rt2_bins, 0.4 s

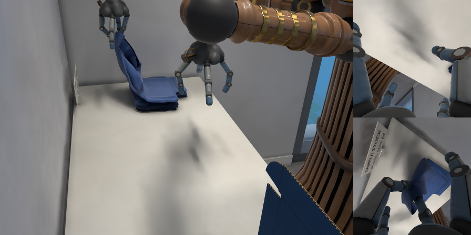R 898 -351 297, 0 0 -100, -100 -9 0, 0, tips 0 -17 177, 115 0 177, 1 3 179, -116 0 177. L 481 42 239, 0 0 -100, 99 15 0, 140, tips 0 80 179, 146 0 157, 0 -79 179, -144 0 159. Base. Camera 482 1159 740, 7 -87 -49, -100 -9 1

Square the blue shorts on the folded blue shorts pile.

0 121 125 124 129 133 126 255 128 128 128 128 128 128 128 128 128 128 128 128 128 128 128 128 128 128 73 128 128 128 128 128 128 128 128 128 128 128 128 128 128 128
